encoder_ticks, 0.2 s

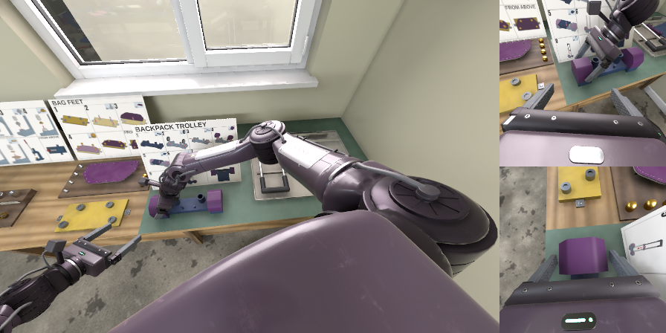R joints 69 6 -103 64 -32 -6 -103, 546 146 54, 23 53 -82, 91 -41 -1, 100. L joints 28 88 -71 115 -2 11 -122, 449 255 141, 55 -61 -56, -74 -67 0, 110. Torso joints 759. Base. Head -30 54. Camera 119 -33 710, 50 -30 -81, -50 -87 0
2833,2113,877,2779,1679,1984,875,100,2362,3051,1246,3356,2020,2173,664,110,759,0,0,2048,1706,2663

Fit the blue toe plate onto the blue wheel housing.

2859,2146,891,2841,1653,1969,897,100,2362,3051,1246,3357,2020,2173,664,110,759,0,0,2048,1707,2663
